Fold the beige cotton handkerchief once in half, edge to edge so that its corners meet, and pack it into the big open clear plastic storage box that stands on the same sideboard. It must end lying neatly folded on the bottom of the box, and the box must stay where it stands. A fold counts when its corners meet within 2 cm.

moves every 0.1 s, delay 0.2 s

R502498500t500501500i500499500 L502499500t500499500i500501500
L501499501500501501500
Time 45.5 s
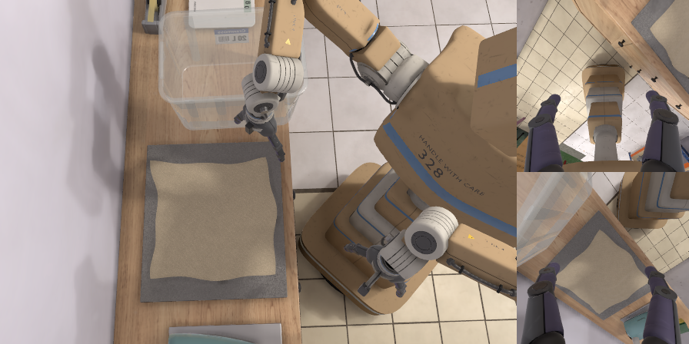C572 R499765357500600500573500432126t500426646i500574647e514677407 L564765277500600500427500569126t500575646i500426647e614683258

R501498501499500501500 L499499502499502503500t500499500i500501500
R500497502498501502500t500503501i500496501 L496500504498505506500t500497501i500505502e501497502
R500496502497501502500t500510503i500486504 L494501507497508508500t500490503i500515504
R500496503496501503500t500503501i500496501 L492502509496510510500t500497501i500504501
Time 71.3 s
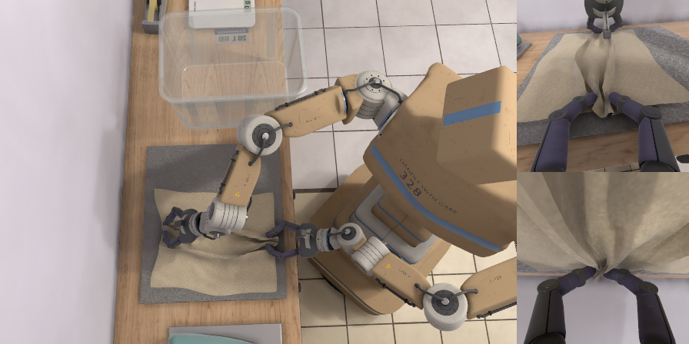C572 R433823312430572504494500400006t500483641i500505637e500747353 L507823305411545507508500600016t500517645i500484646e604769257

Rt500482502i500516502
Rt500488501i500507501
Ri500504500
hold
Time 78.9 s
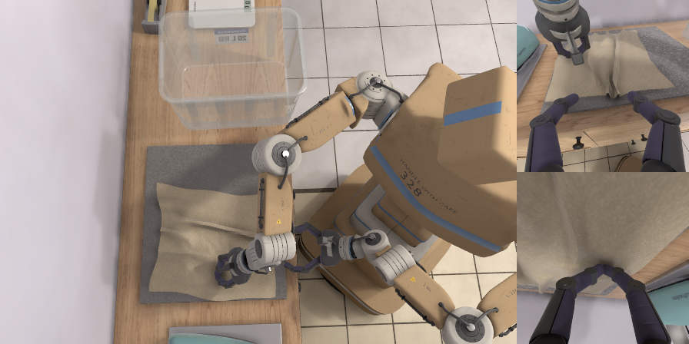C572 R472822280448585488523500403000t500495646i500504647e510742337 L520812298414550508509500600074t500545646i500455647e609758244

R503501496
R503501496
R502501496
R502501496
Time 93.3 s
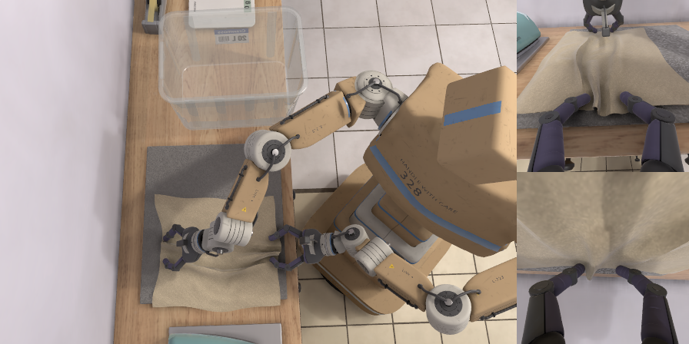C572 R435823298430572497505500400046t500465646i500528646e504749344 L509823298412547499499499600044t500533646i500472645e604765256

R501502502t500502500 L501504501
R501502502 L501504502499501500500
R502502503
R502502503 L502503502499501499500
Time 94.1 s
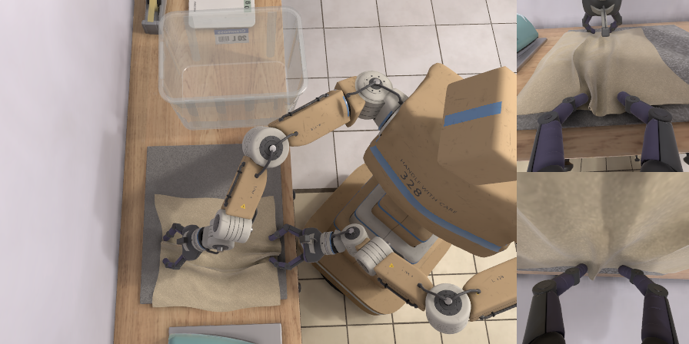C572 R435823299431572496505499400046t500469645i500532646e503748347 L509823299411546500500500600044t500530645i500469646e603765257

R501502505 L502503504
L502503504
hold
hold
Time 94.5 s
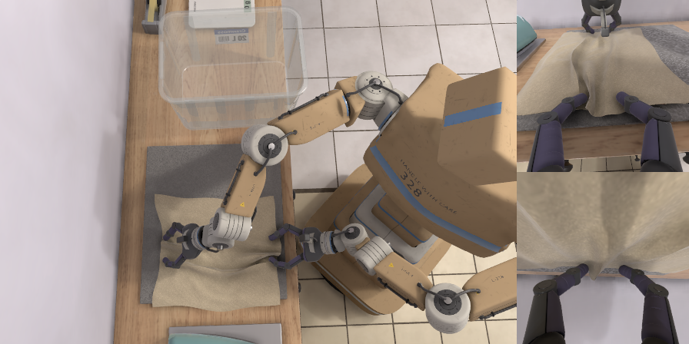C572 R435823300431572496505499400045t500470645i500532647e502748348 L509823300411546500500500600044t500528645i500468646e603765257

hold
R502503503501500500500t500501500i500493499 Lt500499500i500507499
Rt500505500i500488498 L502504503t500496499i500512498
Rt500509498i500482496 L502503503500502499500t500492498i500518496
R502502501501500499500t500507499i500487498 L502503503t500494499i500513497
Rt500503500i500497500 L502503502t500497501i500505500
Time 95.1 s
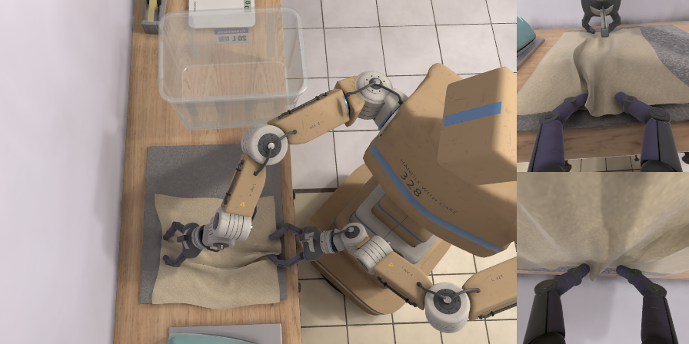C572 R435823301430571497505500400031t500474645i500522645e502748348 L509823301411546501501500600030t500524644i500477645e603765257

Rt500498502i500507503 L502503501t500503502i500493503
R502502499t500499501i500506502 L502504501499501499500t500503502i500493503
Rt500500501 Lt500502502i500496502
Ri500503501 L502504502
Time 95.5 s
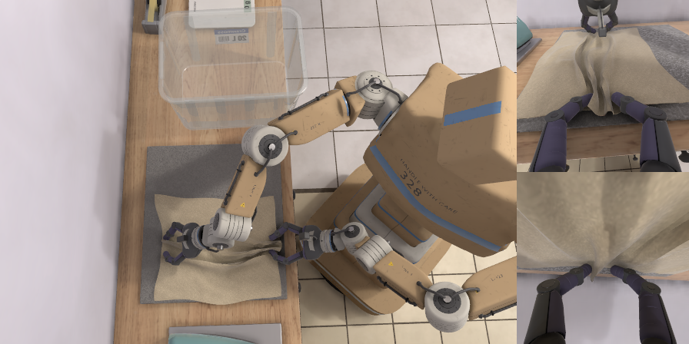C572 R435823300430572497505501400029t500475645i500520645e503748347 L509823302411547502502500600024t500521644i500480645e603765257

R502503500 L502504503499502499500
Lt500502501i500499501
L502504503
R502502500
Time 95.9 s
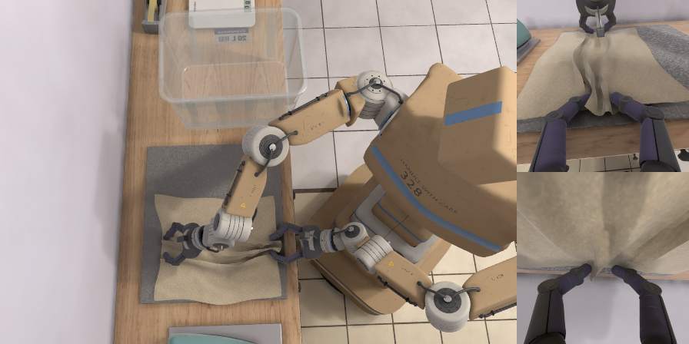C572 R435823300430572497505501400030t500475646i500521645e503748347 L509823302411546503503500600024t500519645i500479646e603765257

L502503504
L501504504500502499500t500503501
L501504504
L502503504
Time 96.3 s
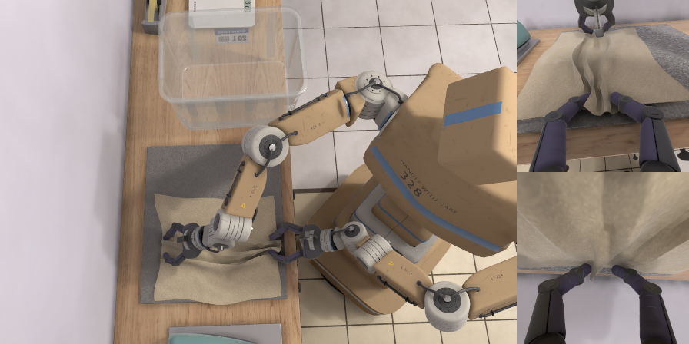C572 R435823300430572497505501400030t500474646i500521646e503748347 L509823303412547503504500600025t500519645i500477646e603765258

R502502499 L502503504500502499500
L501504504
L502504504
L502503504500501499500
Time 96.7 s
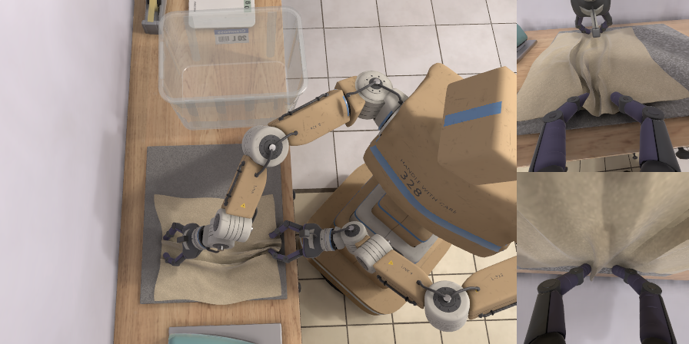C572 R435823300430572497505501400031t500474646i500521646e503748347 L509823304412546504505500600027t500519645i500476647e603765258

L502503504
L502504504500502499500
hold
hold
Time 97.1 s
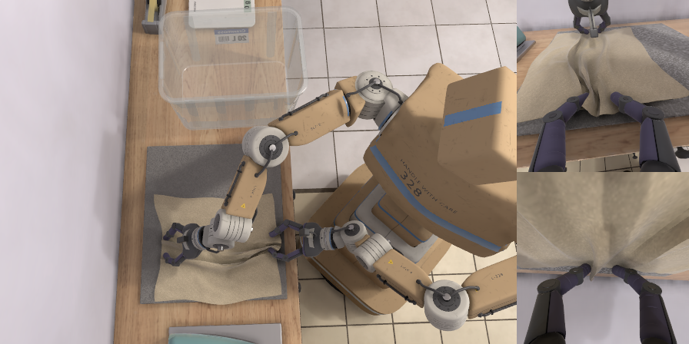C572 R435823300430572497505501400031t500474646i500521646e503748347 L509823305412546505506501600027t500519645i500475647e602765258

hold
Rt500504499i500498500 Lt500500501i500508498
Rt500515496i500483495 L502503502t500490497i500522493
R502503500500500500500t500526490i500468485 Lt500480491i500537483
R502502501t500531485i500460476 L502503501t500472485i500541475
Rt500524488i500470481 L502503499t500476487i500530481
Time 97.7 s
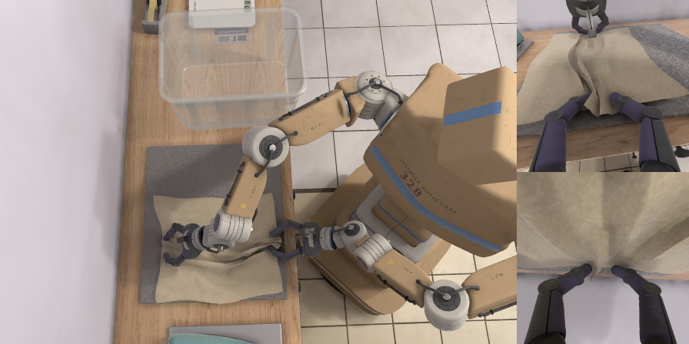C572 R435823300430572498505501400001t500488642i500506641e503748346 L509823306412547506507500600000t500511642i500494641e602765258

R502500500500500499500 L502503499
R502501501 Lt500476487
Rt500524487i500469479 L502504500499501499500i500531480
R502502501 Li500531479
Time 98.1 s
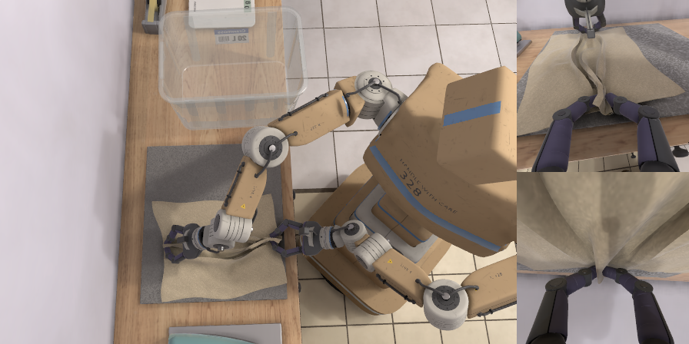C572 R436823300430572498505501400000t500489642i500506641e503748346 L509823306412547506507500600000t500510643i500494641e602765258

Lt500476486i500532479
R502503501 L502504500499501500500
hold
hold
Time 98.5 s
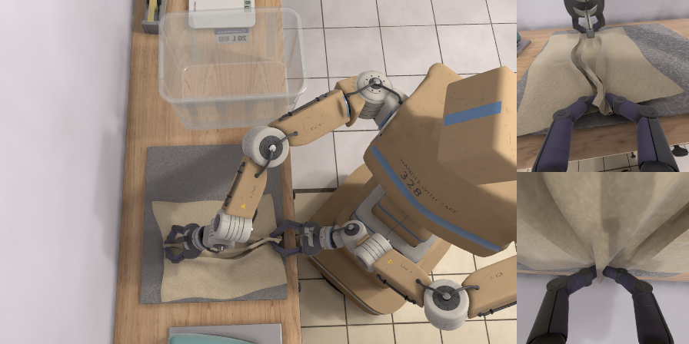C572 R436823300430572498505501400000t500490642i500506642e503748346 L509823306412547507508500600000t500510643i500494641e602765258

R501502501
L502503500
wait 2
R501499501500500500500
R501498501 Lt500475486
R501497501t500524486i500468478
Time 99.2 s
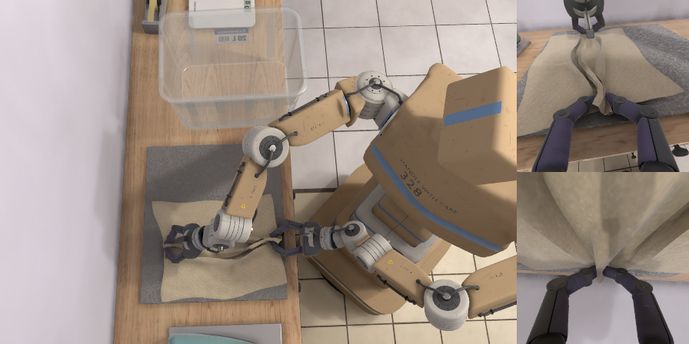C572 R436823300430572498505501400000t500490643i500506642e503748346 L509823306412546507508500600000t500510643i500494642e602765258

R502495501t500524487i500468479
Rt500515492i500479488 Li500533478
R502497500t500498500i500501500
Rt500485503i500518504
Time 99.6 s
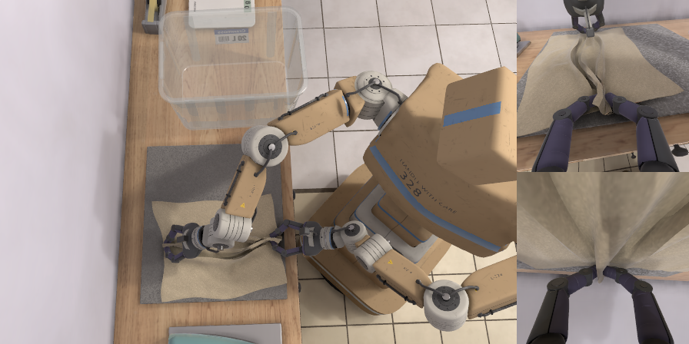C572 R436822300430572498505501400000t500490643i500506642e503748347 L509823306412546507508500600000t500510643i500494642e602764258

Rt500483503i500522505
Rt500486502i500519504
Rt500495500i500508501
hold
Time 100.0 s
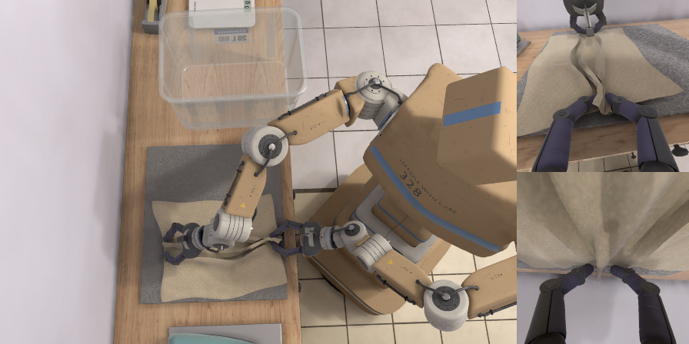C572 R436822300431572498505501400035t500473646i500525647e503748347 L509823306412546507508500600000t500510643i500494642e602764258

hold
R502498499500497500500
R504497498499494500500
R504497498499492500500
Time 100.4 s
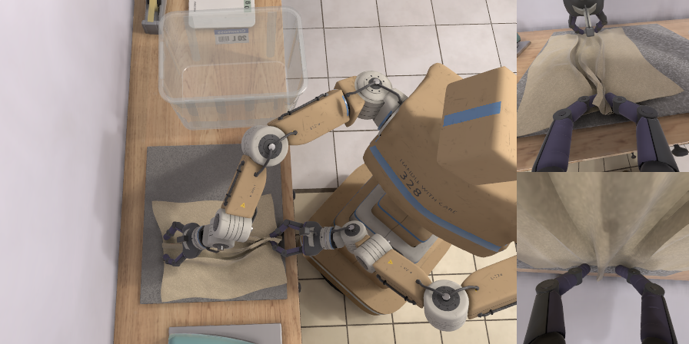C572 R436822300431572497506501400038t500473646i500527647e503747348 L509823306412546507508500600000t500510643i500494642e602764258

R504497498499492500500
R504497498500492500500
R504498498500493499500
R503498499
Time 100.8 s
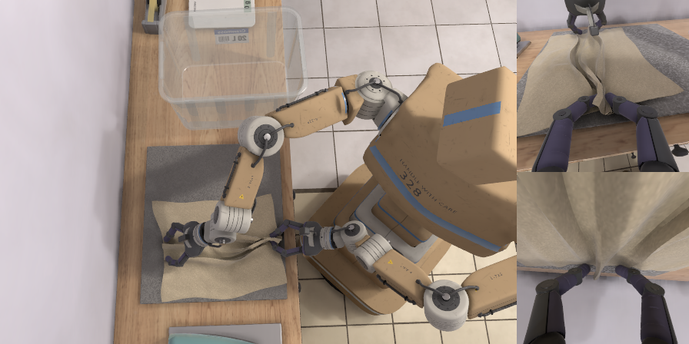C572 R437821298432572487519500402038t500473646i500527647e500745353 L509823306412546507508500600000t500510643i500494642e602764258

R502498500500498500500 Lt500475485
hold
R501498500
Rt500499500i500501500
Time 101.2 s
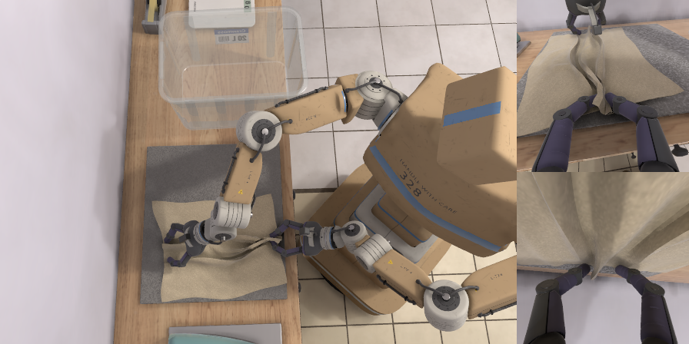C572 R437821298433572485522500402038t500473646i500527647e499745355 L509823306412546507508500600000t500510643i500494642e602764258

R502500500498500500500
R502502501497500500500
R501503501
R501502500
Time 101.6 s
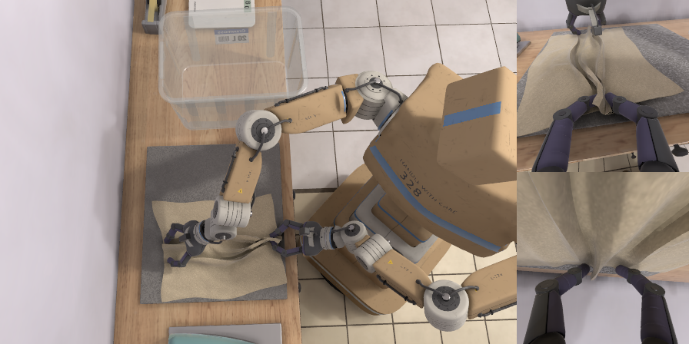C572 R438822298433572483522498402039t500472646i500527647e499745356 L509823306412546507508500600000t500510643i500494642e602764258

R501503500t500500501
R501503500
hold
hold
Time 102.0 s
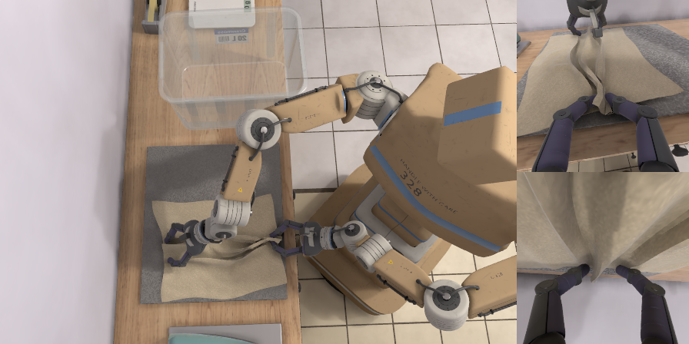C572 R438822298432572484522498402039t500472646i500527647e499746356 L509823306412546507508500600000t500510643i500494642e602765258

hold
R501503500500500499500
R501502500501500499500t500499501
hold
R501503500
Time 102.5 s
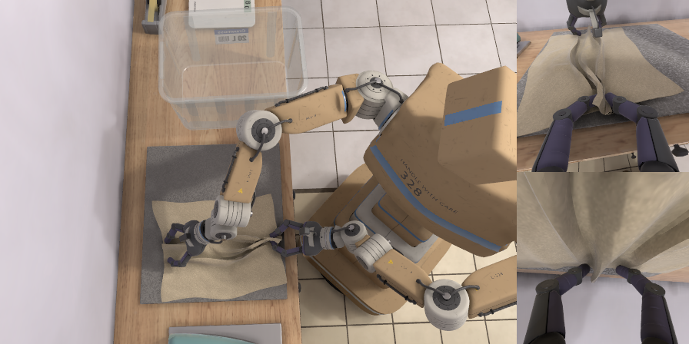C572 R438822298432572485521499402039t500472646i500527647e499746355 L509823306412546507508500600000t500510643i500494642e602765258

R501503500500500500500
hold
hold
Rt500501500i500499500
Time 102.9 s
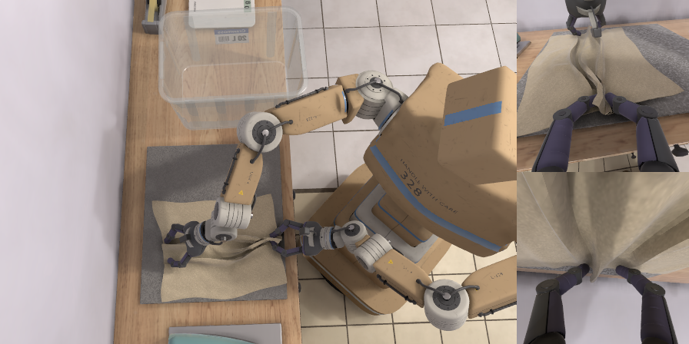C572 R438822298432572485521500402039t500471646i500527646e500746354 L509823306412546507508500600000t500510643i500494642e602765258

Rt500506499i500493499
Rt500511497i500486496
R501502500t500514496i500483495
R502502498t500509498i500491498
Rt500498502i500505503
R503501498t500496503
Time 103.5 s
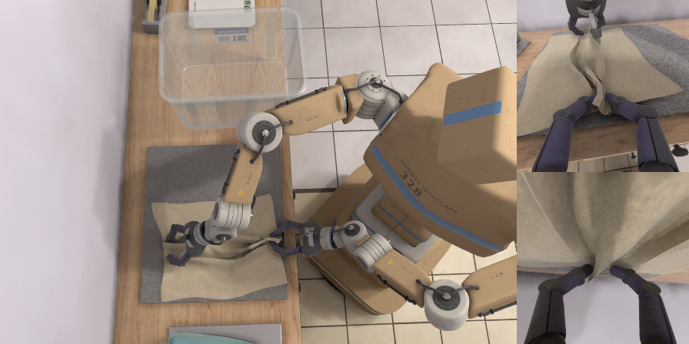C572 R437823298432572485521500402015t500482643i500513643e500746354 L509823306412546507508500600000t500510643i500494642e602764258

R503502497t500497502
R502503498501500500500
R502503498
R502503498
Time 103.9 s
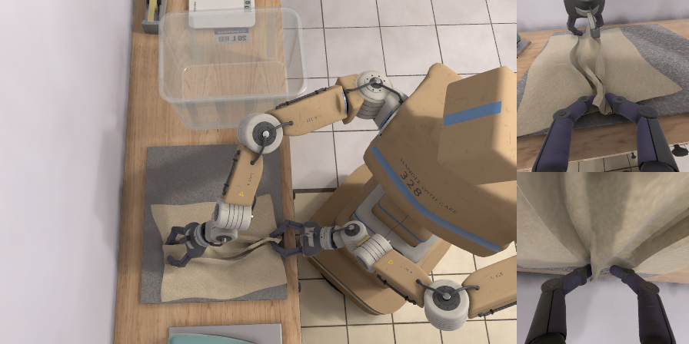C572 R438823297432572485521500402022t500480645i500518646e500746353 L509823306412546507508500600000t500510643i500494642e602765258

R502503497
R502503497
R502503497
R503503496
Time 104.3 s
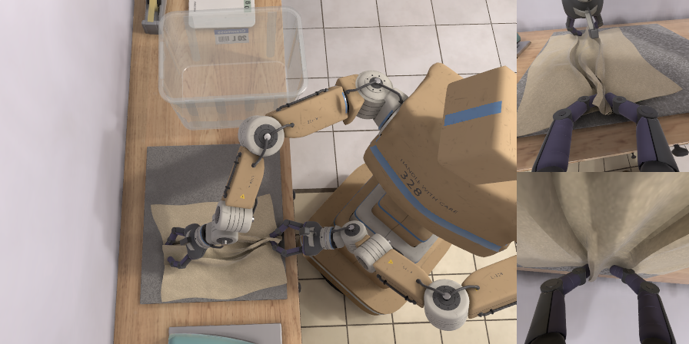C572 R438823296432572486521501402024t500478646i500518645e501746352 L509823306412546507508500600000t500510643i500494642e602765258

hold
R503502497
hold
R502503498
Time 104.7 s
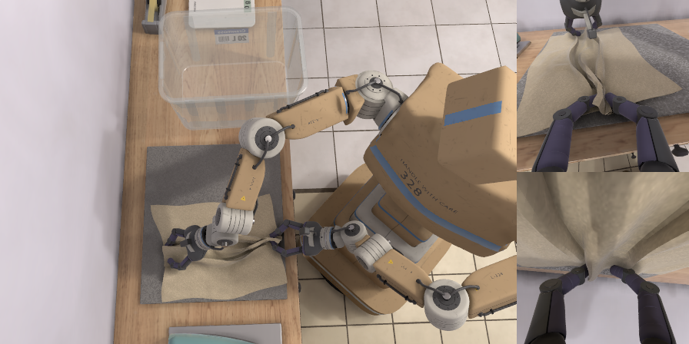C572 R438823295431572486521501402026t500476646i500518646e501747351 L509823306412546507508500600000t500510643i500494642e602765258

hold
hold
L501498500
L501496499
L501494498
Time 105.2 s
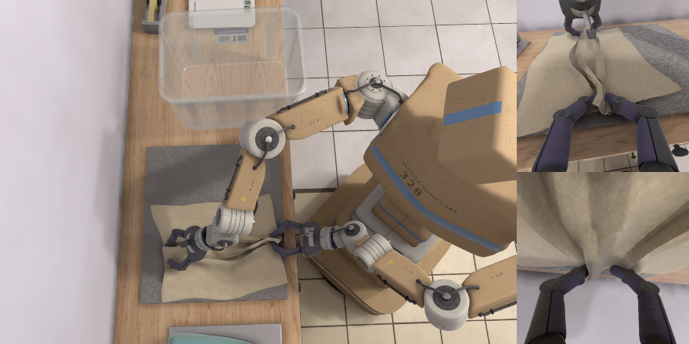C572 R438823295431572486521501402026t500476646i500518646e501747351 L509823306412546507508500600000t500510643i500494642e602764258

L501492498t500479489i500527484
L501491499t500485493i500520490
L501491499t500490496i500512495
L501490498i500513495
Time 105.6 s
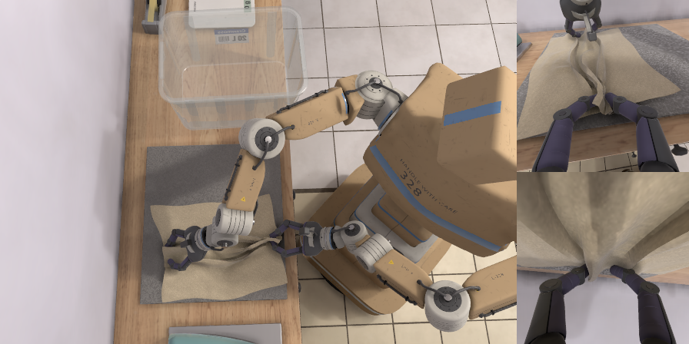C572 R438823295432572486521501402026t500476646i500518646e501747351 L509821305412547507508501600000t500510644i500494642e602763257

L501491498t500489495
L501494499i500514494
Lt500488495
hold
